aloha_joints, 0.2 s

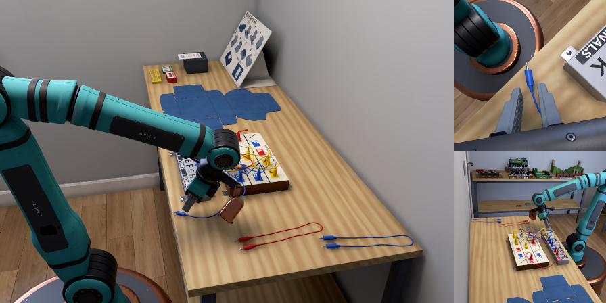R joints 18 -18 131 12 91 25, 354 -45 848, -32 32 -89, 70 71 0, 22. Camera 20 -981 1604, 37 78 -51, 90 -43 1
[0.307, -0.314, 2.286, 0.208, 1.595, 0.432, 0.20]

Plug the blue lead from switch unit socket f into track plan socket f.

[0.292, -0.322, 2.343, 0.215, 1.541, 0.430, 0.20]
